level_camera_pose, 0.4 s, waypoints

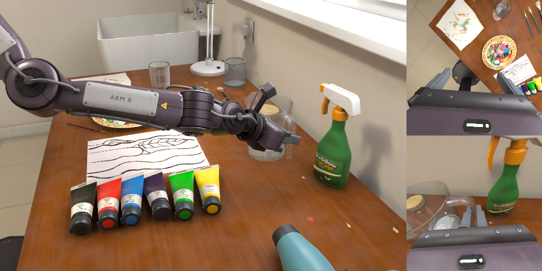R 196 419 726, 78 47 41, 45 3 -89, 10. L -410 112 1172, 0 100 0, 87 0 -50, 110. Camera 508, -2 49 87, 100 3 0
R549605431578547541545503411010 L398528543500600500587500450110

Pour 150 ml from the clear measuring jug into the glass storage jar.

R549605432578547541545504411000
